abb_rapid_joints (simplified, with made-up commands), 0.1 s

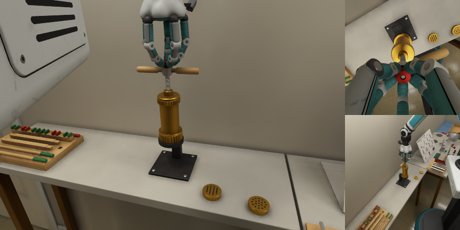R joints 26 26 117 0 37 168, 478 -206 325, 0 0 -100, -97 25 0, 19, tips 0 -17 147, 17 -6 147, 11 15 146, -10 14 147, -16 -5 146. Torso joints 910. Base. Camera -68 -163 433, 90 -9 -42, -12 -99 -5
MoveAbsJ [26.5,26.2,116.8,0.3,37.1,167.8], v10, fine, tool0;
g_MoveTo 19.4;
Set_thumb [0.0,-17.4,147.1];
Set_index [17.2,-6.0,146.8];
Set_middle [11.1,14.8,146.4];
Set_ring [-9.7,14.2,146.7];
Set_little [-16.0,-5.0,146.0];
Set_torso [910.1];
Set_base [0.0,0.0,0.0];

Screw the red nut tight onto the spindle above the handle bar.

MoveAbsJ [26.5,26.1,116.9,0.3,37.2,167.5], v10, fine, tool0;
g_MoveTo 5.4;
Set_thumb [0.0,-14.4,146.1];
Set_index [13.7,-5.0,145.3];
Set_middle [9.1,11.9,145.0];
Set_ring [-7.7,11.2,145.3];
Set_little [-13.1,-5.0,145.1];
